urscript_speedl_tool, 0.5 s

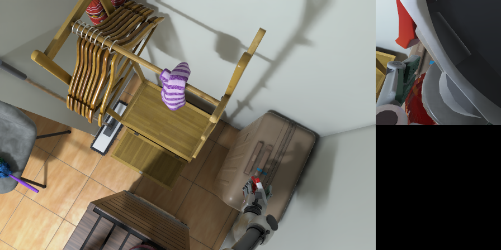R 298 1259 -69, 34 72 61, 87 2 -50, 68. Camera 2202, 1 99 15, 100 -1 0

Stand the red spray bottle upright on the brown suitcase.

speedl(in_tool([-0.017, 0.001, 0.018, 0.00, 0.00, 0.00]), a=5)
rq_move(110)
